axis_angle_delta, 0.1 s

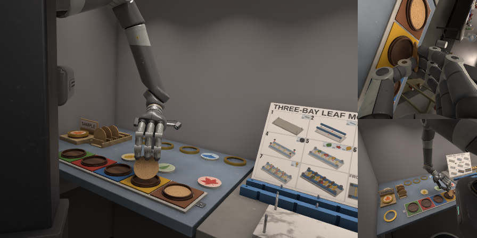R 170 -322 87, -76 23 -61, -58 18 79, 0, tips 0 -12 175, 30 9 178, 0 9 178, -30 9 178. Base. Camera -583 -176 358, 94 -30 -19, -29 -95 7

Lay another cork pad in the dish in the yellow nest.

position: 0.0 0.1 -0.3; rotation: -0.34 -0.44 0.83 0.4; thumb: 0.0 0.7 -0.3; index: 0.0 -0.3 -0.1; middle: 0.0 -0.5 -0.2; ring: 0.0 -0.3 -0.1
base: 0.0 0.0 0.0
